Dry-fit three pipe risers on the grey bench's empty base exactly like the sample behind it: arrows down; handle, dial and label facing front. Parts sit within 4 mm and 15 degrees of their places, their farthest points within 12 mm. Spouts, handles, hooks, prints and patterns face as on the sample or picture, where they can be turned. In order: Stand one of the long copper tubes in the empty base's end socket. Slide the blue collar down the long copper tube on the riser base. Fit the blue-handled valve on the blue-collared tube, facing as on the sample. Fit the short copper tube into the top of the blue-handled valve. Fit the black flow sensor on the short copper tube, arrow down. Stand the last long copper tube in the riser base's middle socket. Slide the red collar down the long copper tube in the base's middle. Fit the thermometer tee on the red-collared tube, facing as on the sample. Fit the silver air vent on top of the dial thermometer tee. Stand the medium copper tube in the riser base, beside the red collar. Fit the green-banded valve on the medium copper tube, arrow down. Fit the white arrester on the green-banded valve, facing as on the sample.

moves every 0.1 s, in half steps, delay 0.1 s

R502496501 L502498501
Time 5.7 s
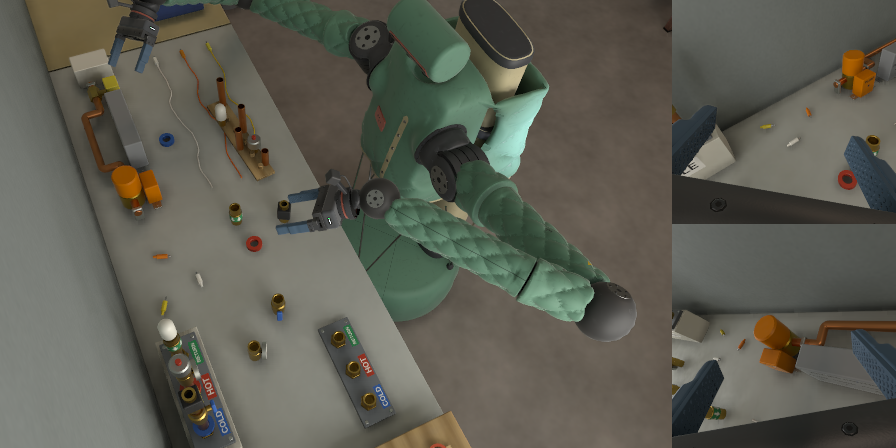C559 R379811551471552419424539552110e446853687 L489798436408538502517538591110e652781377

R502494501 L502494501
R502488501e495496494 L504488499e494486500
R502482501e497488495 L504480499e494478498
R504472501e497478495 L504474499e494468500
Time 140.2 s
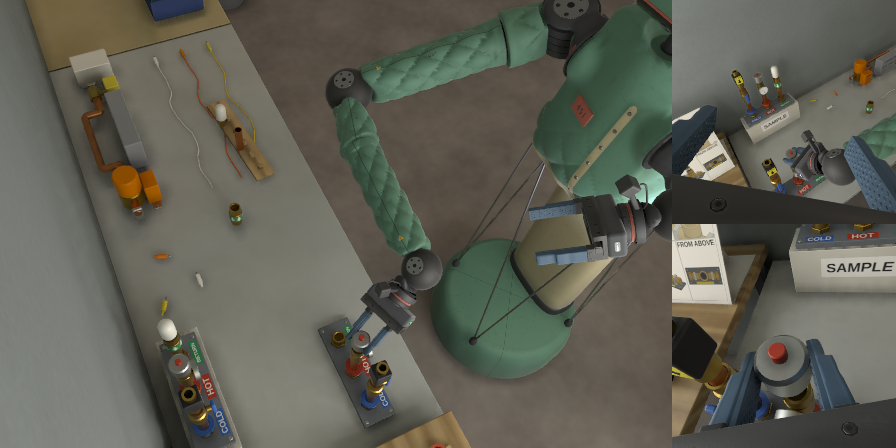C559 R532827372441554440429500570039e527792525 L594718381408538501517538591110e757700324

hold
hold
R501496504
R500496506
hold
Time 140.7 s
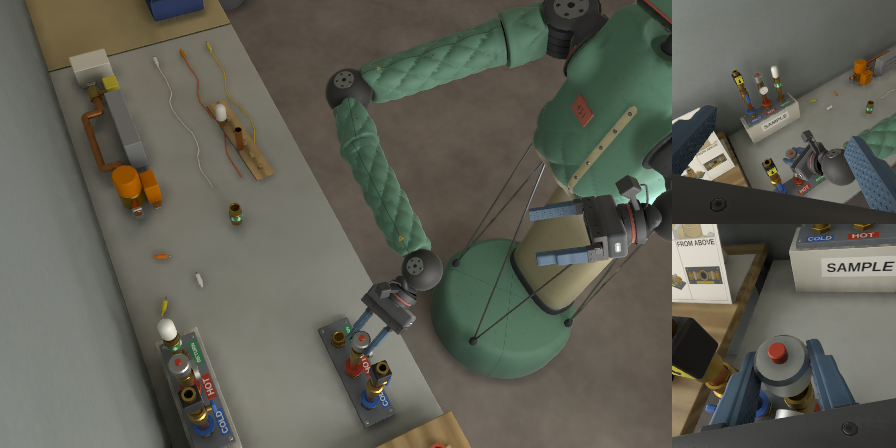C559 R532827372441554440429500570039e527792525 L594718381408538501517537591110e757700324

hold
hold
R501500504
R501502504
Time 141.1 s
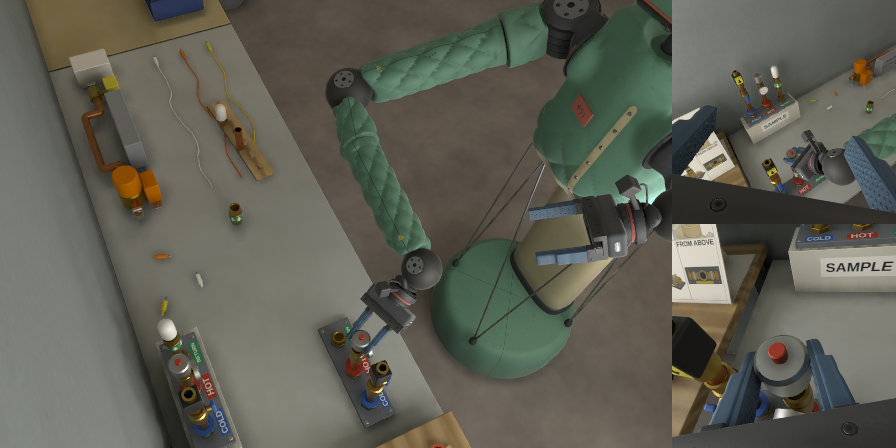C559 R532827372441554440429500570039e526792526 L594718381408538502517538591110e757700324

R501508504501500498500
R501510504
R501516504
R503520503
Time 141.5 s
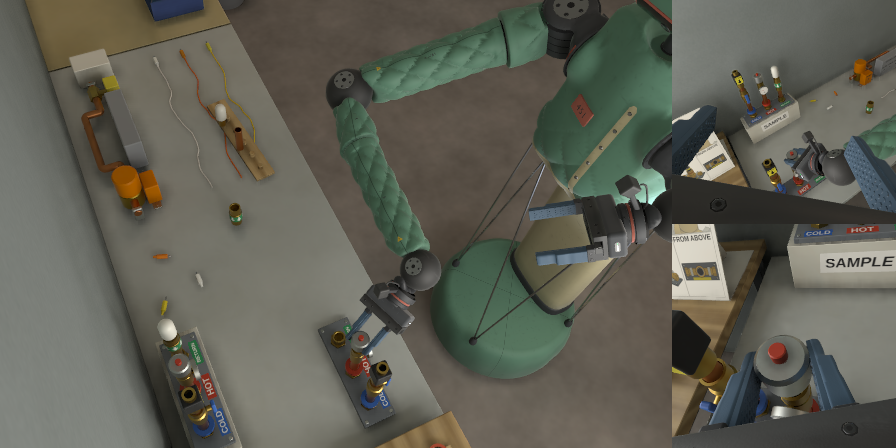C559 R532830372441555440429500570039e527793526 L594718381408538502517538591110e757700324

R503524503
R501528502
R499530502
R499526502
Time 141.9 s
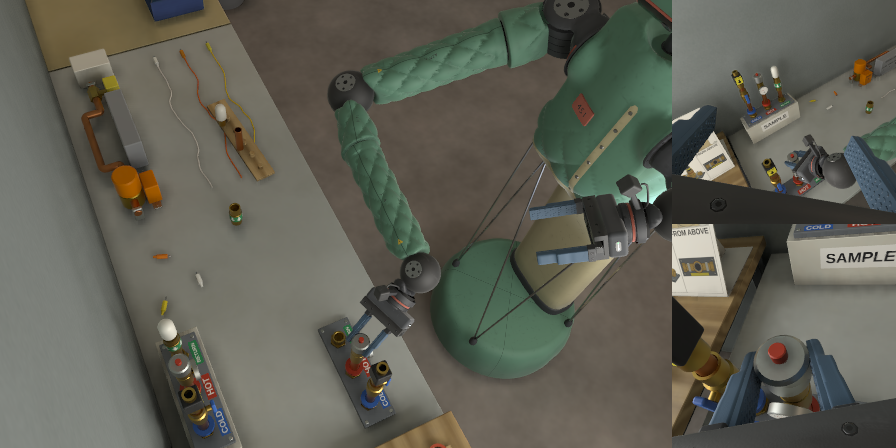C559 R532833372441554440429500570039e527795526 L594718381408538502517538591110e757700324

hold
R501516504
hold
hold
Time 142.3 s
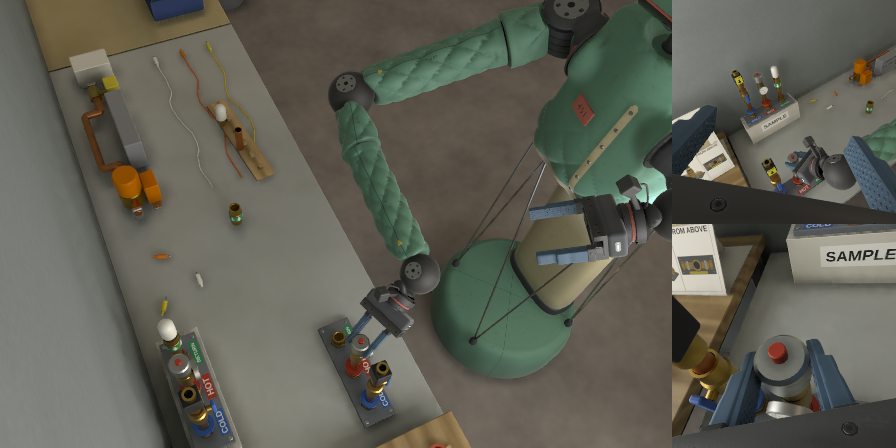C559 R532834373441554440429500570039e528796526 L594718381408538502517538591110e757700324

R499506502
R499498502
R499496502
R501494504
hold
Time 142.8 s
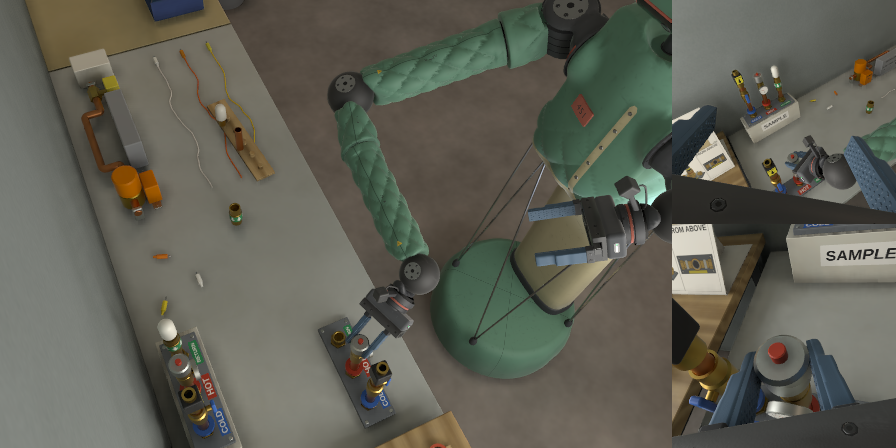C559 R532834372441555440429500570039e528795526 L593718381408538502517537591110e757700324

hold
R503494505502500501517
hold
hold
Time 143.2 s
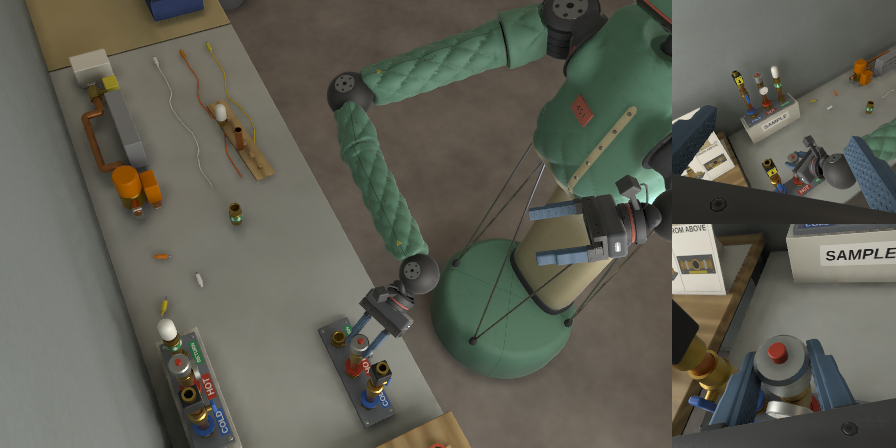C559 R532834372441555440429500570039e528795526 L594718381408538501517538591110e757700324

hold
R501500502
hold
hold
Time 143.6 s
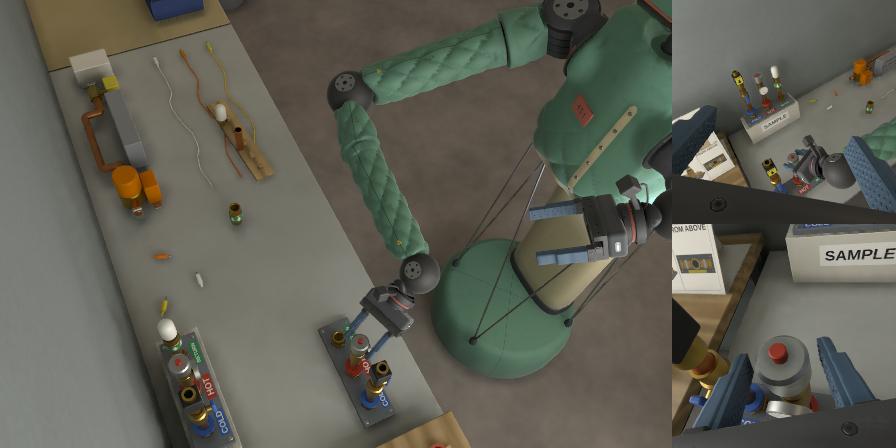C559 R532834373441555441429500570056e528795526 L594718381408538502517538591110e757700324

hold
R506490508
R514482517
R522474523
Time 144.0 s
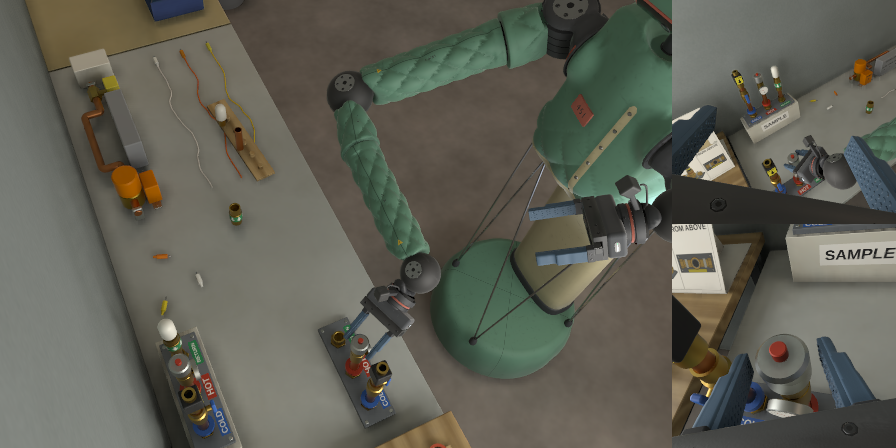C559 R532833373441555441429500570056e527795526 L594718381408538502517537591110e757700324

R527470529
R523472528
R515474527498502501500
R505480535498504499500
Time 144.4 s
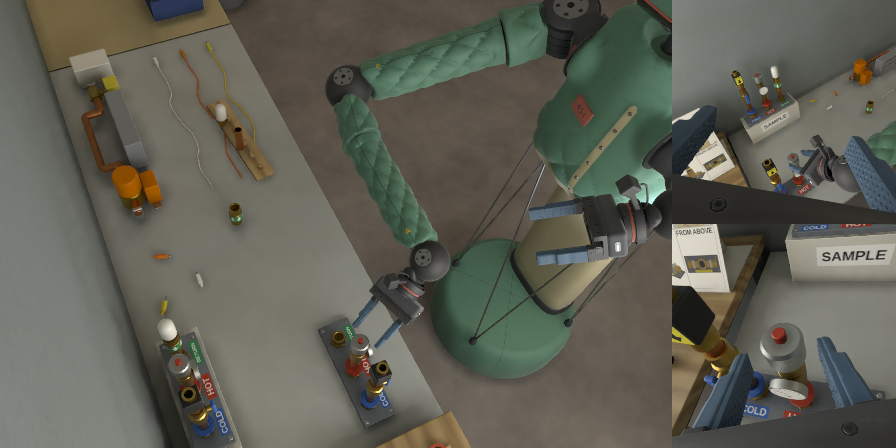C559 R537828378441555441429500570056e526793529 L594718381408538502517538591110e757700324

R492484548500506500500
R479488565500508500500
R469492578500508500500
R459500592500510500500
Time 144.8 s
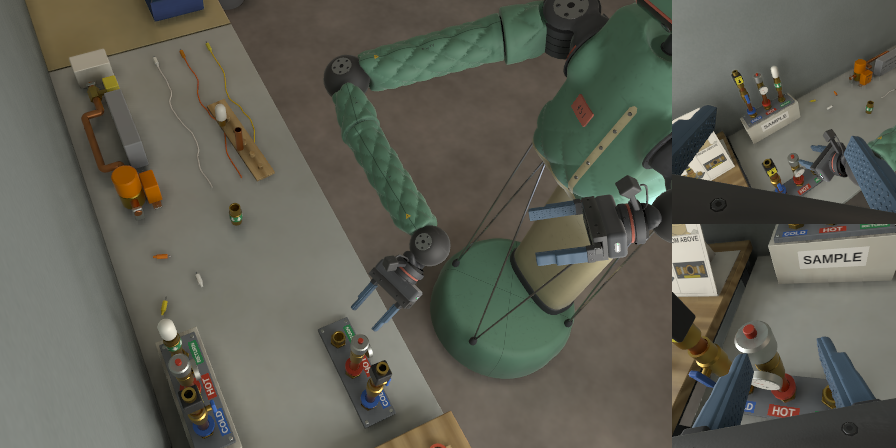C559 R534825389439555443432500574056e525792537 L594718381408538502517537591110e757700324

R454504601500512500500
R448508606500512500500
R447508603500512500500
R448510601500512500500
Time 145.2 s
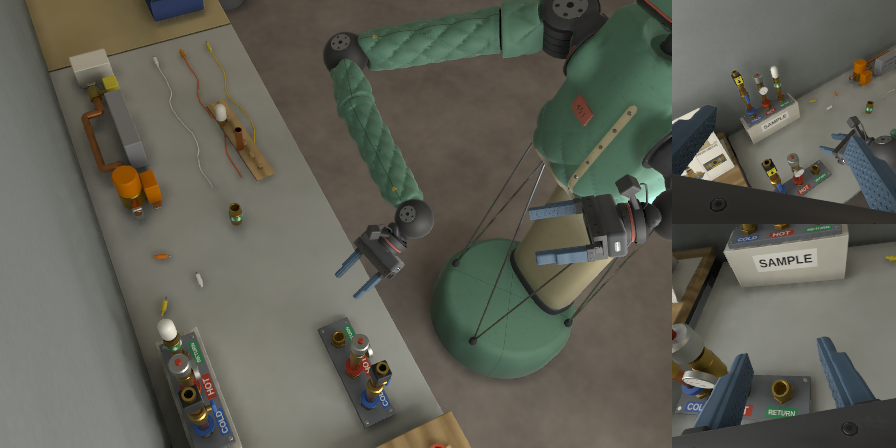C559 R525827409435555448438500578056e524791556 L594718381408538502517538591110e757700324

R445512603499514502500
R445512603499514502500
R445512603500512500500
R445512605500512500500
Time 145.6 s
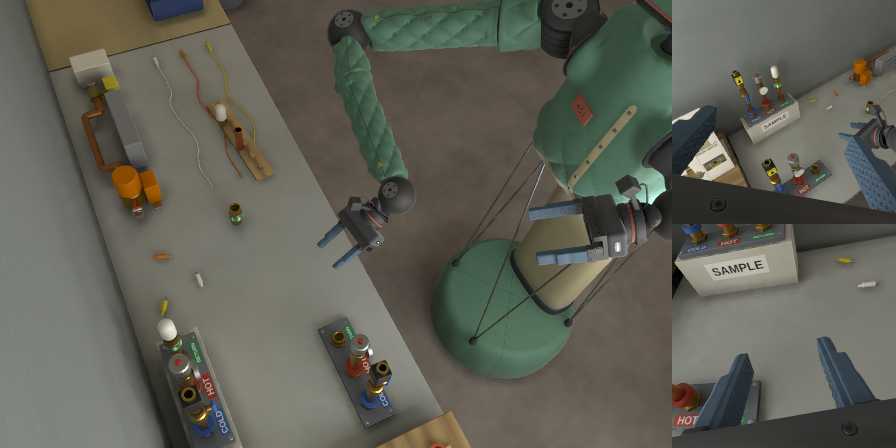C559 R513829430430554454446500584056e527790576 L594718381408538502517537591110e757701323

R447512605500512500500e521484585
R447512603500512500500e523482579
R445510603500512500500e525482578
R446512601500512500500e528486575
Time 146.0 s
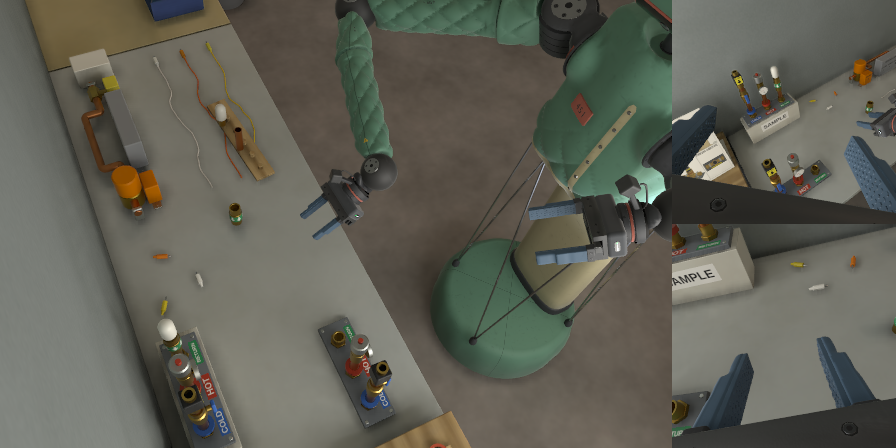C559 R502832451426555460453500588056e532787595 L594718381408538502517538591110e757701323

R445512605500514500500e530484575
R447512603500514500500e530482569
R445512605500512500500
R447512603500512500500
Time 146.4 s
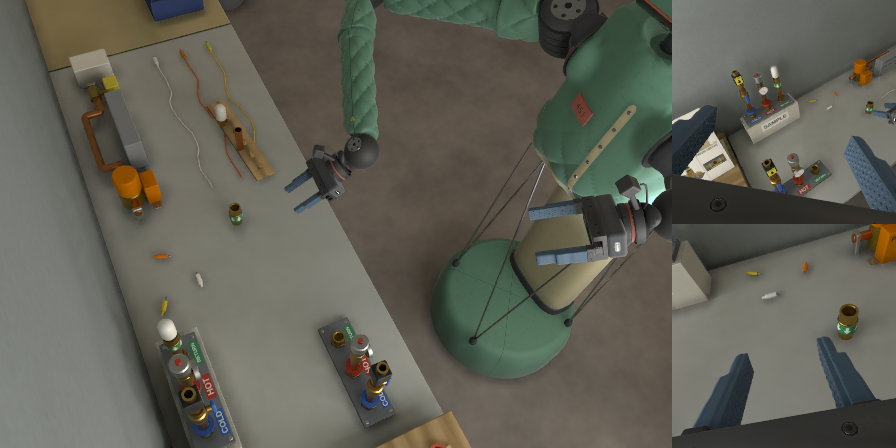C559 R490835472423555467461500592056e538783612 L594718381408538502517537591110e757701323

R447510603500512500500
R447510603499512502500
R445512605499512502500
R448512601500512500500
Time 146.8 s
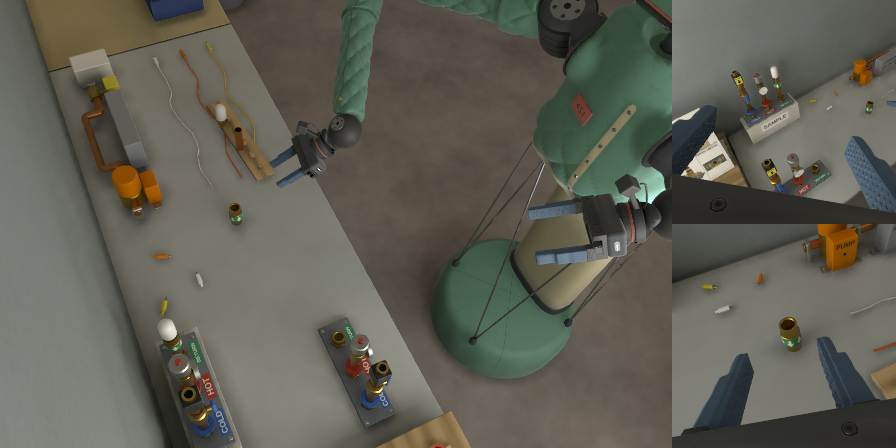C559 R478839495420554474470500595056e548778629 L594718381408538502517538591110e757701323

R447510603500514500500e528478541
R448512601500514500500
R447514603500512500500
R448514600500512500500
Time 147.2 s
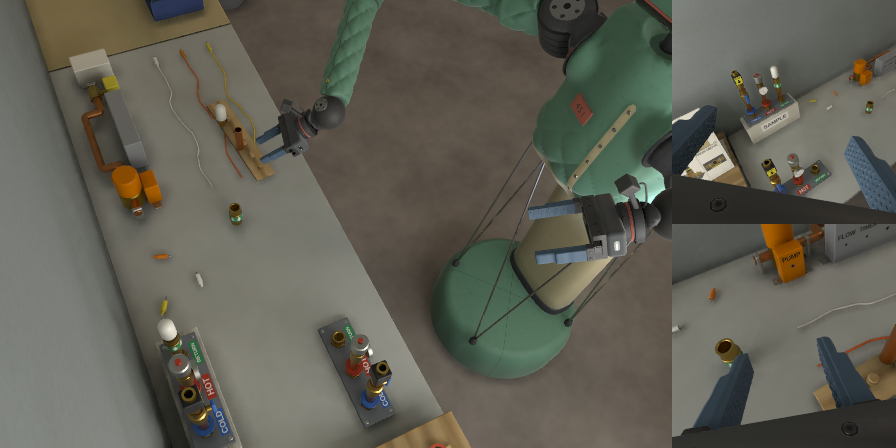C559 R468841514418554481478500597056e553774636 L594718382408538502517538591110e757701323

R448516601500512500500
R454518593500512500500
R460520582500510500500
R466520567502508501500
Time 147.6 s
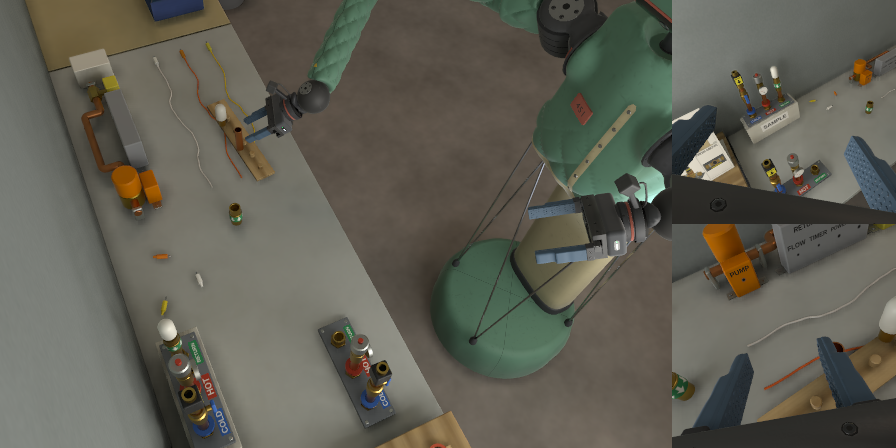C559 R457845534417554488486501599056e559772644 L593718382408538501517538591110e757701323

R474522553502508501500
R486522533
R493518519499504502500
R498508508e492502491
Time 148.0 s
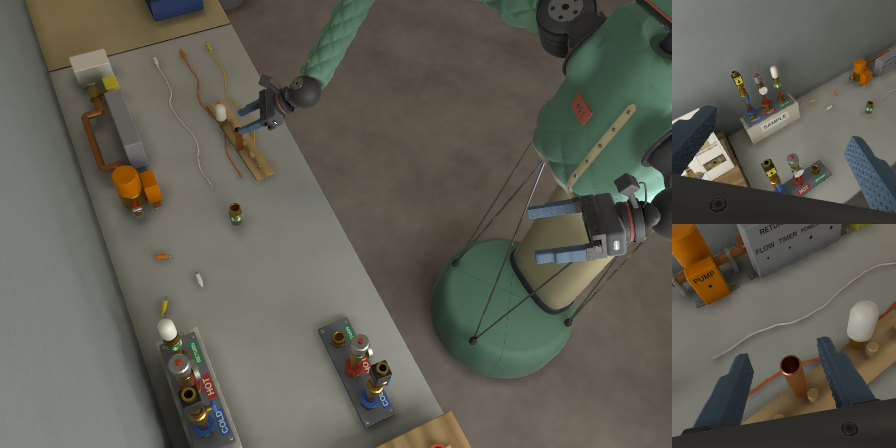C559 R452851543417554492490500600056e562772646 L593718382408538501517538591110e757701323

hold
hold
hold
R502496499
hold
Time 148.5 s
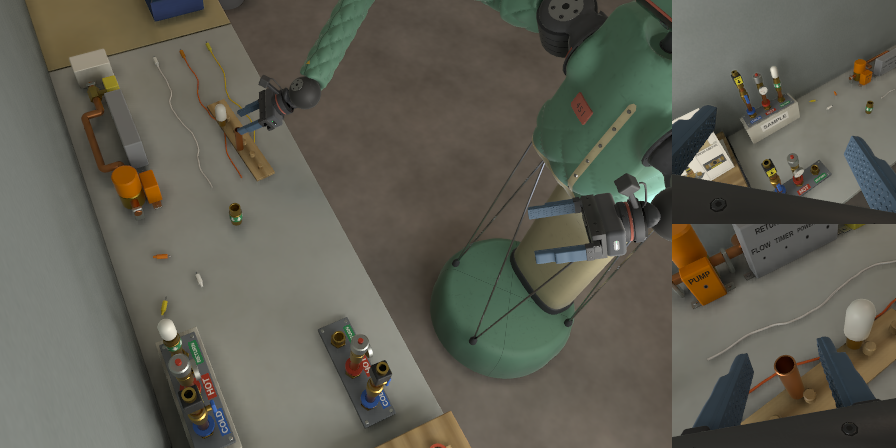C559 R451852544416554492491500600056e561771645 L593718382408538501517538591110e757701323

R503496497
R504496495
hold
hold
hold
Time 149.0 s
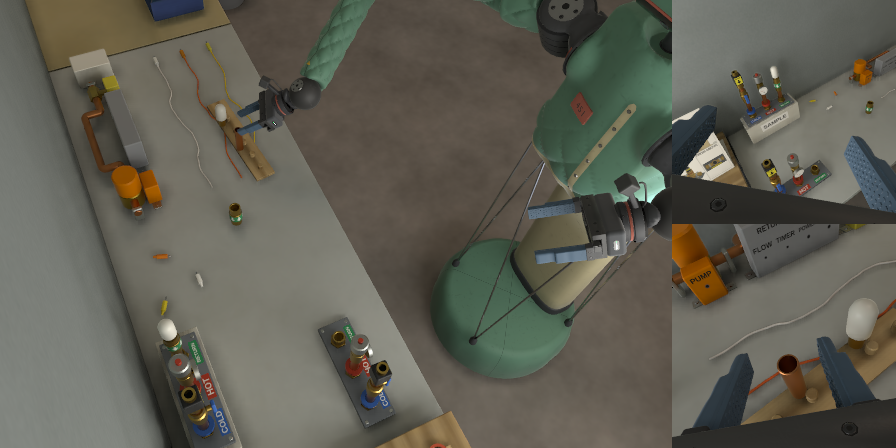C559 R451852543416554492491500600056e561772645 L593718382408538501517538591110e757701323

R498504499500500500486
R496516499
R492530498501500498500
R488540497
R488546499
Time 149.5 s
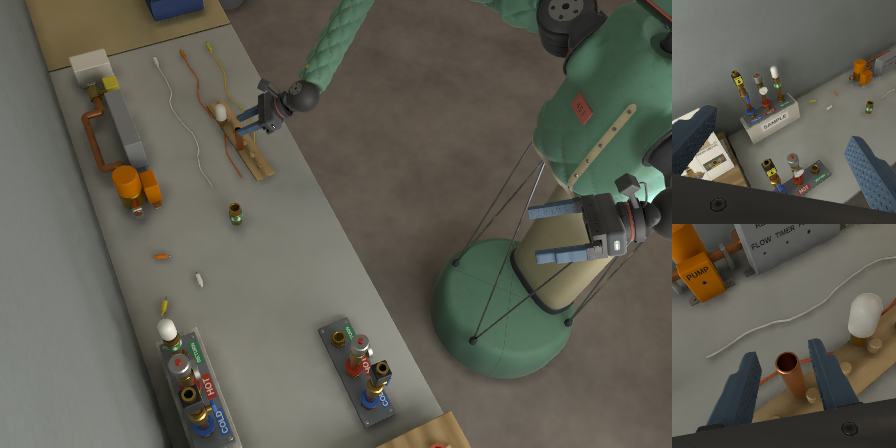C559 R450855543416554492491500600042e560773644 L594718382408538501517538591110e757701323

R490546499
R494534500
R496522501
R500510500
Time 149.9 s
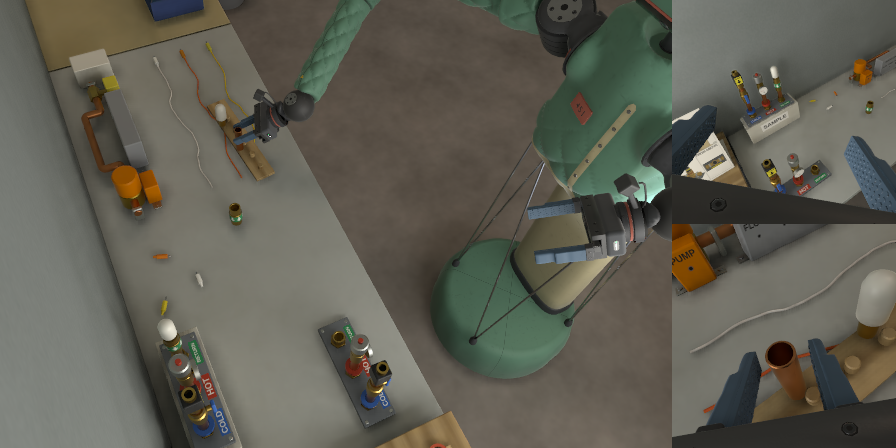C559 R447865543417555492491500600042e558778640 L593718382408538501517538591110e757701323

hold
hold
R502496499500500500460
R502496499500500500460
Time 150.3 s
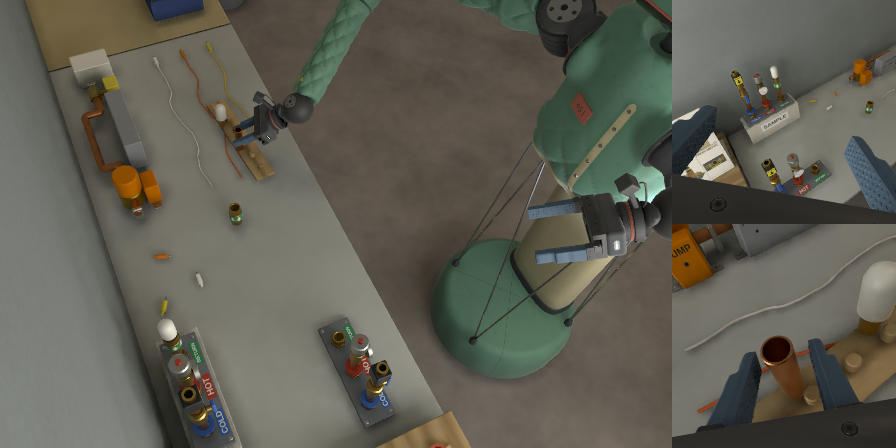C559 R447866543417555492491500600042e557779640 L593718382408538501517538591110e757701323

R502496501500500500460
hold
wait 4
R504496501
hold
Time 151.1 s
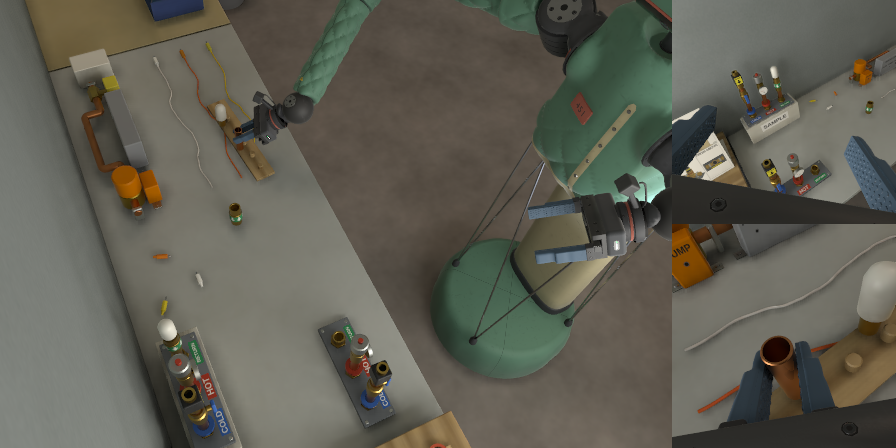C559 R447866543417555492491500600021e557779640 L593718382408538501517538591110e757701323

hold
hold
R502486501
R502474499
R504460495500498500500
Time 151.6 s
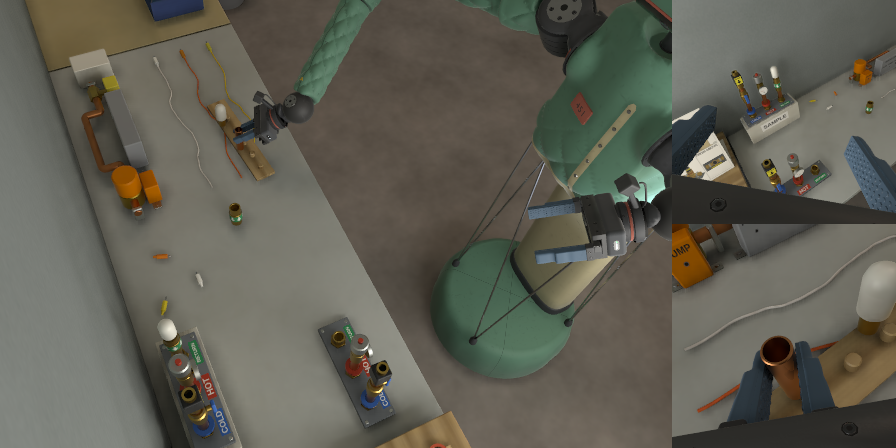C559 R447865543417555492491500600021e558778640 L593718382408538501517538591110e757701323

R508452488
R517452470500494500500
R531460444500492500500
R541470422499490502500e476502474
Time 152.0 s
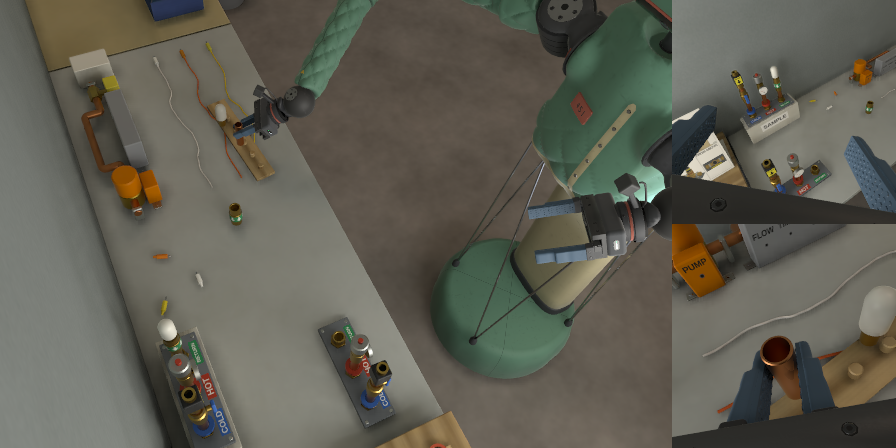C559 R449858540417555491489500599021e558775641 L593718382408538501517538591110e757701323

R548476406499490502500e470508466
R550480398500488500500
R551488396500488500500
R553488397500488500500
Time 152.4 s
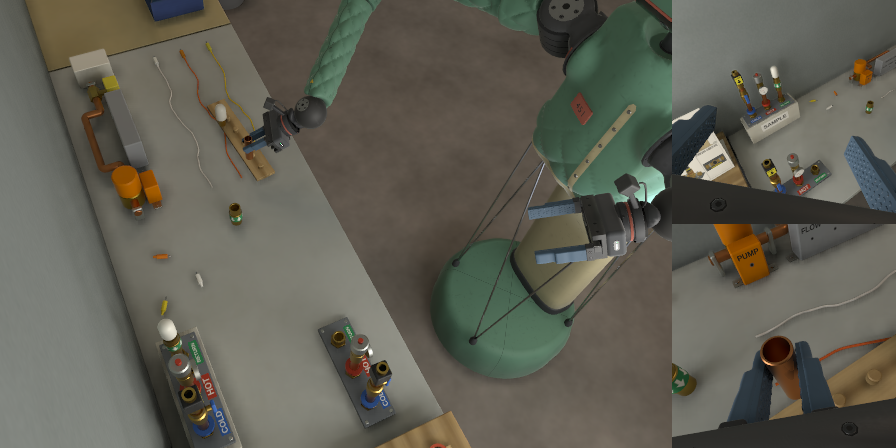C559 R458853522418555485482500598021e554776637 L593718382408538501517538591110e757701323

R553492397500488500500
R553492397500488500500
R553494397500488500500
R555494395500488500500e463524435
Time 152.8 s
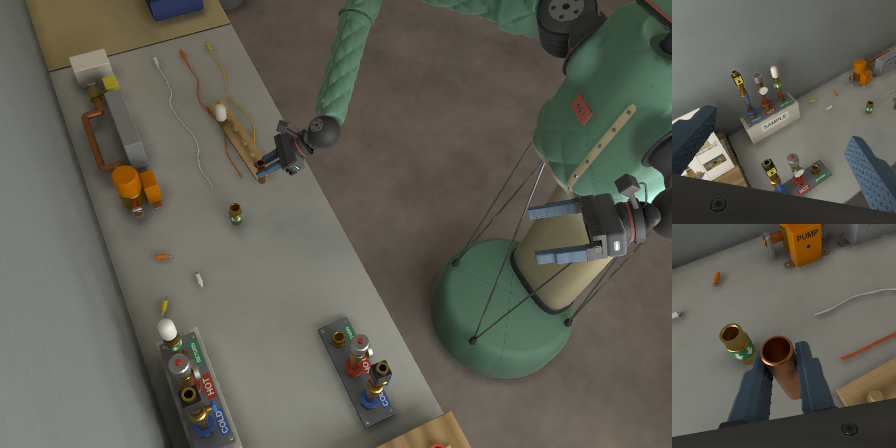C559 R468852500419555478473500596021e548782627 L593718382408538501517538591110e757701323

R553494397500488500500
R553492397500488500500
R555494397500488500500
R552492399500488500500
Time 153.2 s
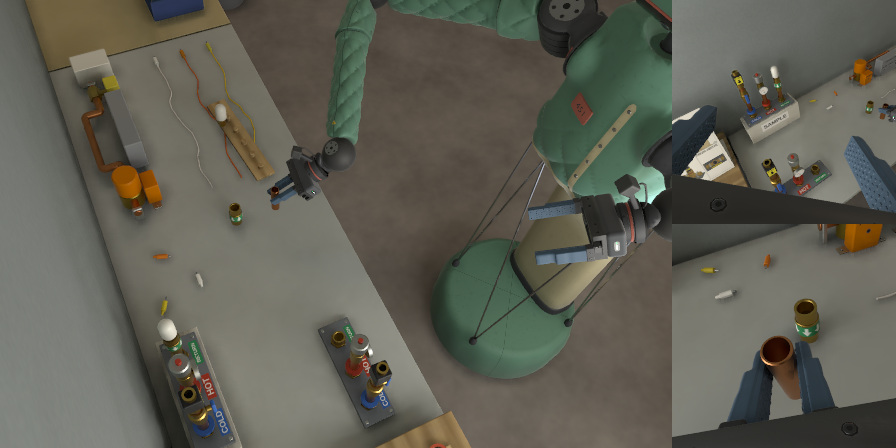C559 R479851478422555471465500594021e541787615 L593718381408538501517538591110e757701323

R552494399498488499500e468524422
R552492399498488501500e468520416
R554494399499488502500e471522413
R555494397500488500500e476526412
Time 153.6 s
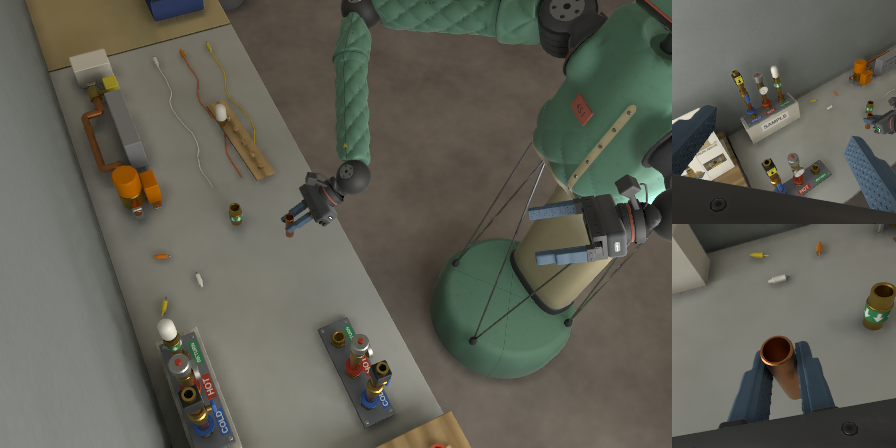C559 R490850457424555464457500591021e535791600 L594718381408538501517538591110e757701323

R555494397500488500500
R552494399500488500500
R554494399500488500500
R554494399498488499500
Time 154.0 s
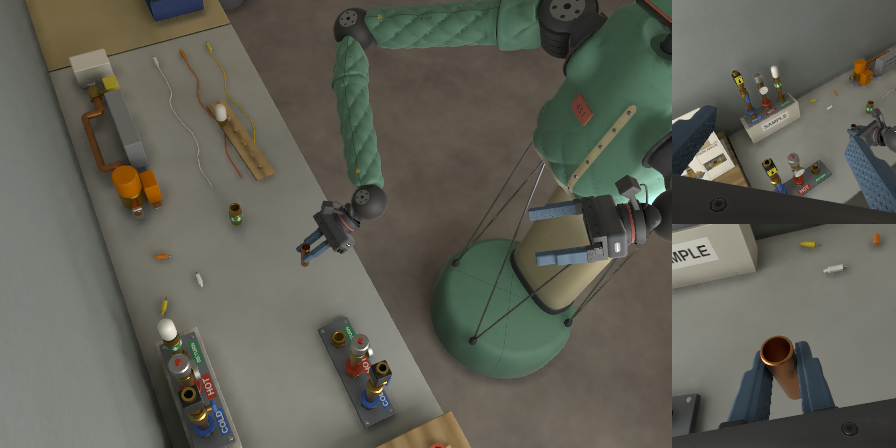C559 R501850435427555458450499587021e531796582 L594718381408538501517537591110e757701323

R554494399498488499500
R552498399500488500500
R551500402500488500500e493512402
R550506408500488500500
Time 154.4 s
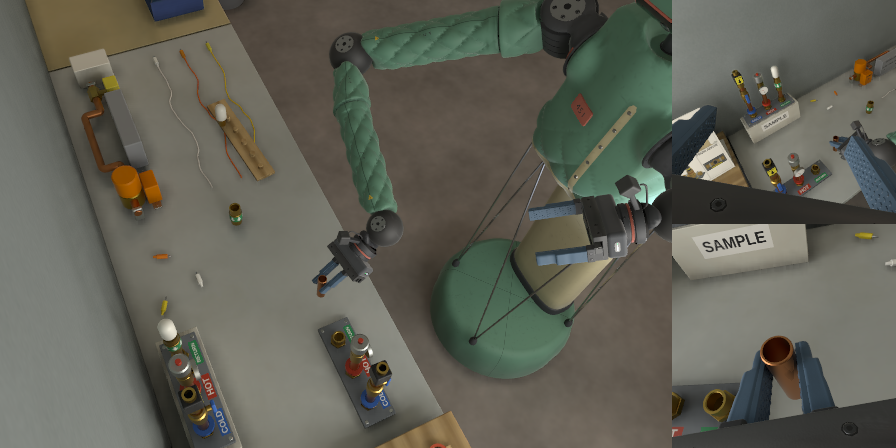C559 R512850414431555452443500582021e529801563 L594718381408538501517538591110e757701323

R544510419500490500500
R538518434500492500500
R529522450498492499500
R517522471
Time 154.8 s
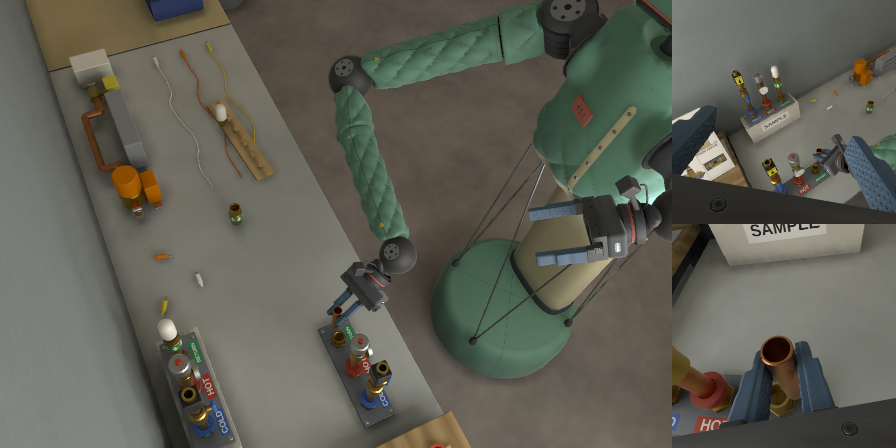C559 R521852396435555448437499578021e529804547 L594718381408538501517537591110e757701324

R510520488500496500500
R504510499
hold
R501496502
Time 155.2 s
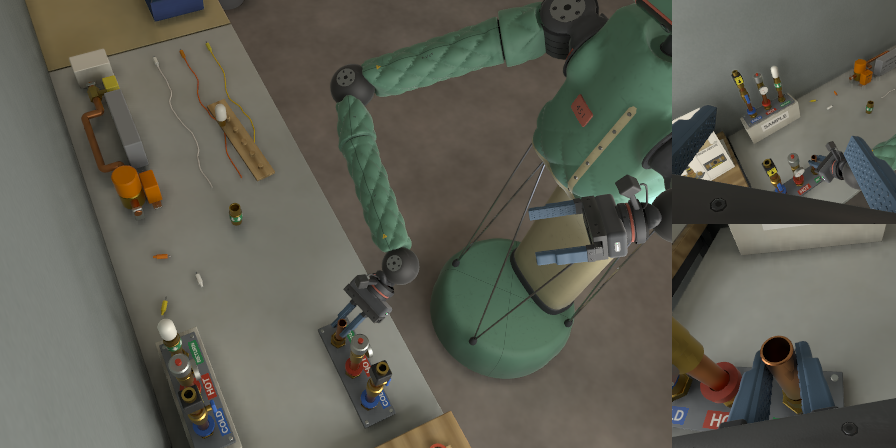C559 R523857392437555446435500576021e530806543 L594718381408538501517538591110e757700324

hold
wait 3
R499498504
hold
hold
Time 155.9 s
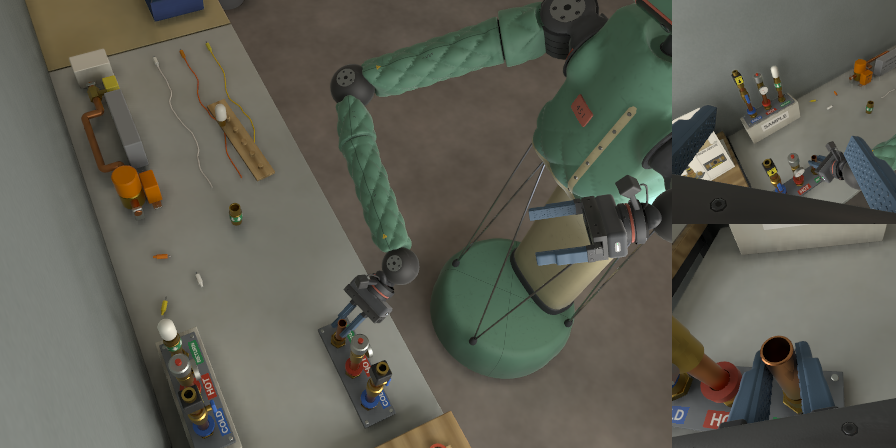C559 R523857392437555446435500576021e530806543 L594718381408538501517538591110e757700324

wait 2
R499500502499502502500
R499506504
R499512502
R499516502
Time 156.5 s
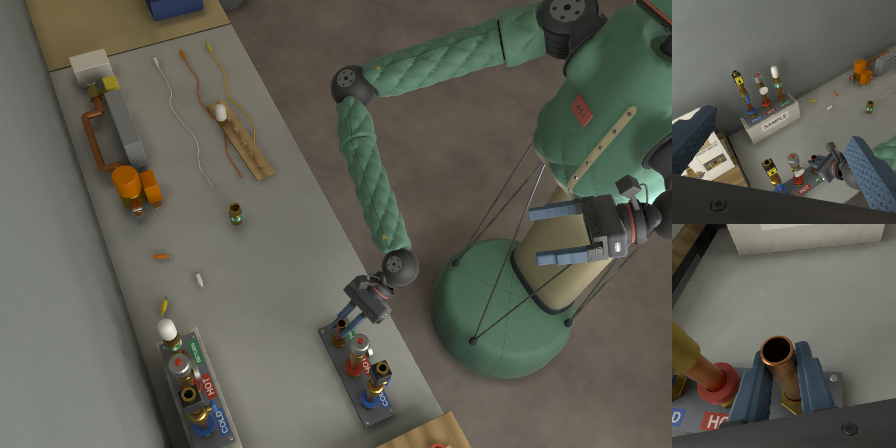C559 R523858392436554446435499576021e530807543 L594718381408538502517537591110e757701324

R501520502
R501524504
R499526504
R499526504
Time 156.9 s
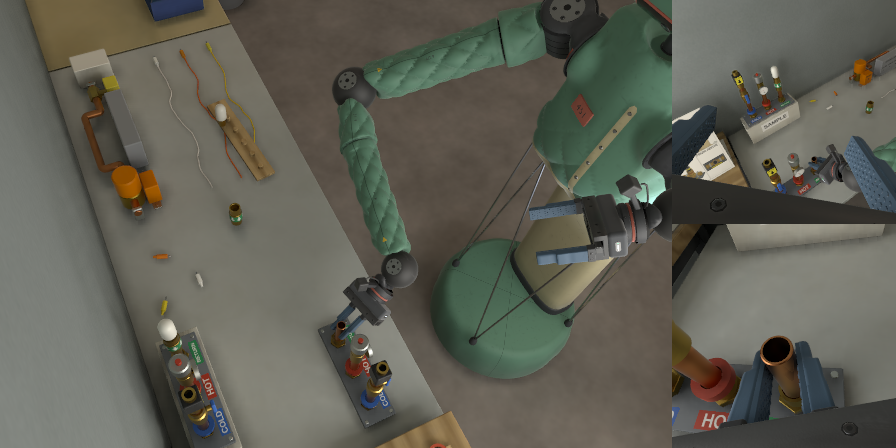C559 R523861392436554446435500576021e531809543 L594718381408538502517538591110e757700324

R499522502
hold
R501516504501500498500
hold
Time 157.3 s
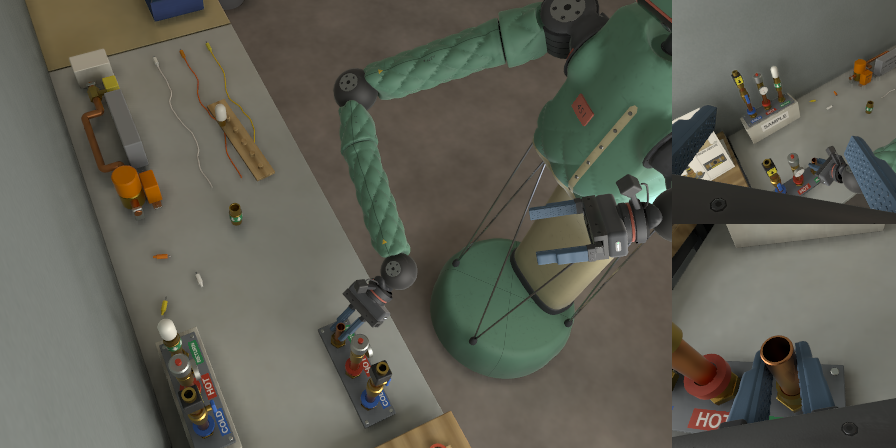C559 R523863392435554446435500576021e532810543 L594718381408538501517538591110e757700324

hold
R501506502
R501498502
R501494502
